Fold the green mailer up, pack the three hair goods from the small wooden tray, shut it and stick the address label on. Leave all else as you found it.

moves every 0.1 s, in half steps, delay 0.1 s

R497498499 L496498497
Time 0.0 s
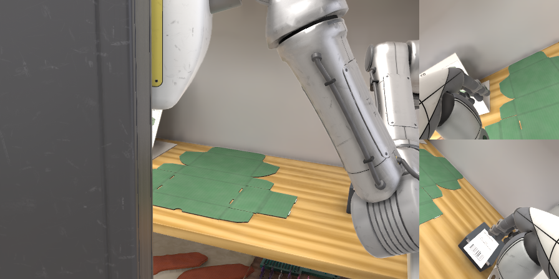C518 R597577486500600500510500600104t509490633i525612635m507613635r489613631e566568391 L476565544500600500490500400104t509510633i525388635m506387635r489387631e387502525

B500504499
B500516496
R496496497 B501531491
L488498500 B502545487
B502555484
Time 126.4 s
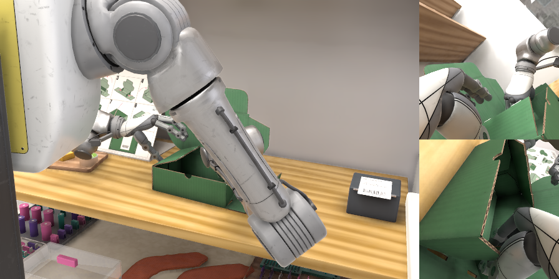C518 R522625545540579546426498568000t518544632i525557635m506554635r489553629e534590421 L475605555575565491435576508087t510498636i524398637m507393635r489396631e352560525

L496506502t499499500
Rt509535480 L496506502t499498500i500501500m500501500r500501500
L498506501t499497500i500502500r500501500
Rt509535480 L497502499t499507498i501497499r500502500
Rt509535480 L499500498t499509498i501499499m500504500r500505500
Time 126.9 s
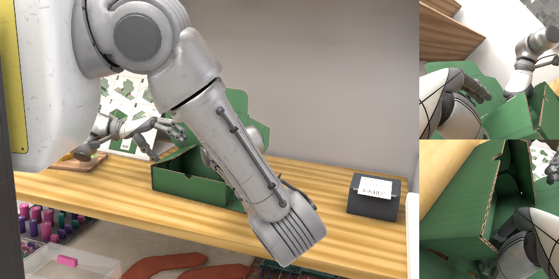C518 R522625545540579546426498568000t518544632i525557635m506554635r489553629e534590421 L474607556575565491435576508085t511498636i524399636m507394635r489397631e352561525

Rt509535480 Li501503499m500508500r500506500
Rt509535480 Li500508499m500510500r500506500
Rt509535480 Lt500498500i500506500m500506500r500501500
Rt509535480 Lt500490502i500501501m500499500
Rt509535480m499485491 Lt500491502i500498501
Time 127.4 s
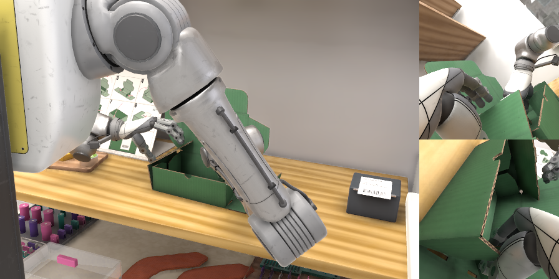C518 R522625545540579546426498568000t518544632i525557635m506554635r489553629e534590421 L474607556575565491435576508087t509506634i525403635m507403635r489403631e352561525

Rt510535480 Lt501489501i500502500m500501500r500503500
Rt510535480m499484491 Lt500491501m500502500
Rt510535480m498483490 Lt500492500
Rt510536480 Lt500494500m500501500
Rt510536479m499484490 Lt500494500i500501500m500501500r500501500
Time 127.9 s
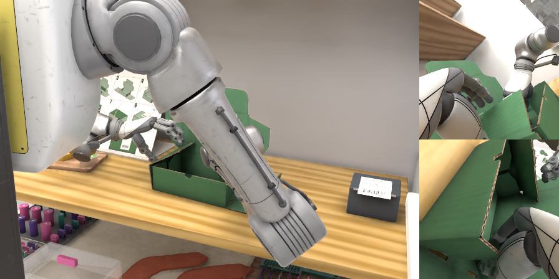C518 R522625545540579546426498568000t518544632i525557635m506554635r489553629e534590421 L474607556575566491435576508080t510500635i525405636m507403635r489406631e352561525

Rt510536480 Lt500494500m500502500r500502500
Rt510536480m499485491 Lt500493500i500502500m500502500
Rt510536479 Lt500493500m500502500r500502500
Rt510536479 Lt500492500i500502500m500502500r500503500
Rt511536479m499484490 Lt500492501i500503500m500503500
Rt511536479m498483489 Lt500492501r500503500
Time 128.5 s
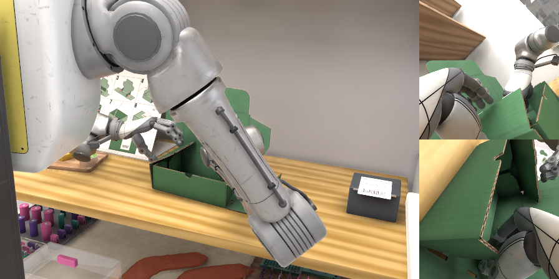C518 R522625545540579546426498568000t518544632i525557635m507554635r489553629e534590421 L474607556575566491435576508074t511497634i525408636m506406635r489409631e352561525

Rt511536479m499484490 Lt500492500i500503500m500503500r500503500
Rt511536479m499485491 Lt500493500
Rt511536479 Lt500493500
Rt511536479 Lt500492500i500502500m500502500r500502500
Rt511536479m498483489 Lt500492500i500502500m500502500
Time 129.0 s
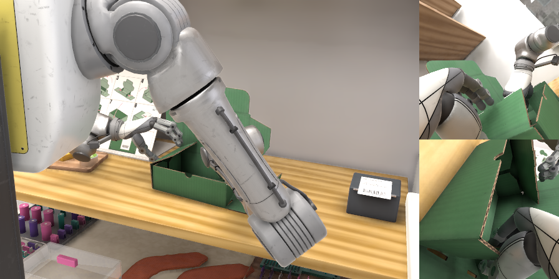C518 R522625545540579546426498568000t518543632i525557635m507554635r489553629e534590421 L474607556575566491435575508069t511495634i525411636m506409635r489412631e352561525

Rt511536479m498482489 Lt500492500i500502500r500502500
Rt511536479m498483489 Lt501497500i500495500m500497500r500493500
Rt512536479m499484490 Li500495500
Rt512536479m500485491 Lt501496500
Rt512536479
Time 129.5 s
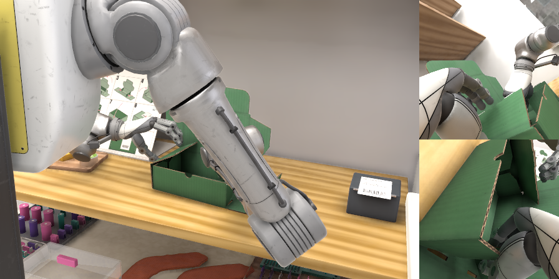C518 R522625545540579546426498568000t518544632i525557635m506554635r489552629e534590421 L474607556575566491435576508070t511494634i525408636m506408635r489408631e352561525

Rt512536479 L501498497499500503500t500497500m500501500r500501500
Rt512536479m500486492 L507502497502500514500t500492500i500503500m500502500r500505500
Rt512536479 L514506496504500529500t500491500i500504500r500506500
Rt512536479 L516508497505500537500t500491500m500502500
Rt512536479m498483489 L514506496504500540500t500491500i500503500m500503500r500504500
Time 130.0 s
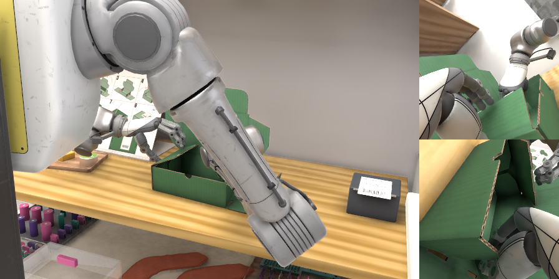C518 R522625545540579546426498568000t518544632i525557635m507554635r489553629e534590421 L475608556566575492425566509066t512492634i525411636m506409635r489412631e353556527

Rt512536479m498482489 L512506497504500540500t500492500i500503500m500503500r500503500
Rt512536479 L510508498504500540500t500492500i500503500m500503500r500504500
Rt512536479m499484490 L508510499504500540500t500492500i500504500m500503500r500503500
Rt513536479m499485491 L506512499506500539500t500493499i500504499m500504499r500503500
Rt513536479 L506512498506500539500t500493499i500504499r500503500
